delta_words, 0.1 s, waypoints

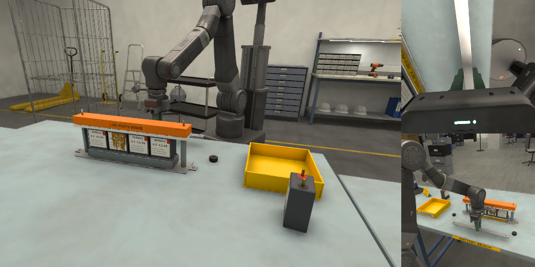R -153 276 819, 0 100 0, 25 0 97, 21. Base. Camera 321, 1 33 94, 100 -3 0

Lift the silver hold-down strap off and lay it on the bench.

R down 31 ccw 1 close 21 B500501500
